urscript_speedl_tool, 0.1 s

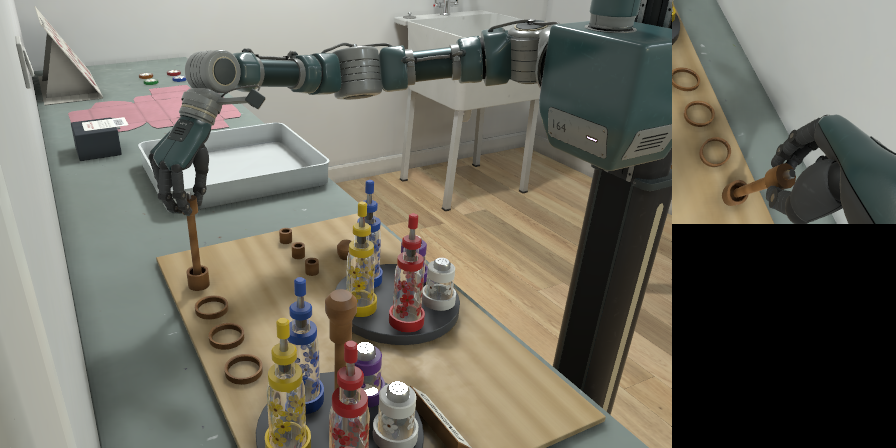R -242 446 919, 0 100 1, -50 1 -87, 18, tips 15 29 124, 24 61 125, 6 62 125, -10 41 63, -21 39 57. Base. Camera 621, 0 47 88, 100 0 0

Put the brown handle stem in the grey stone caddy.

speedl(in_tool([0.009, -0.005, -0.141, 0.00, 0.00, 0.00]), a=5)
rq_move(246)
set_thumb([0.000, 0.000, 0.000])
set_index([0.000, 0.000, 0.000])
set_middle([0.000, 0.000, 0.000])
set_ring([0.000, 0.000, 0.000])
set_little([0.000, 0.000, 0.000])
set_base([0.000, 0.000, 0.00])
